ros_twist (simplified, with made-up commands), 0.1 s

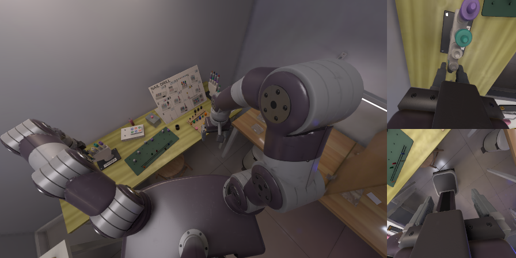R 317 -148 1116, 0 0 -100, 0 -100 0, 94. L 393 554 921, 0 0 -100, -86 -50 0, 27. Base. Camera 11 -7 1676, 54 -8 -84, -14 -99 0

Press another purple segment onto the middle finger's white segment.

right_twist: {linear: {x: 0.000, y: 0.000, z: 0.000}, angular: {x: 0.00, y: 0.00, z: 0.00}}
right_gripper: {position: 0.094}
left_twist: {linear: {x: -0.001, y: -0.009, z: 0.044}, angular: {x: 0.00, y: 0.00, z: 0.00}}
left_gripper: {position: 0.027}
cmd_vel: {linear: {x: 0.000, y: 0.000}, angular: {z: 0.00}}
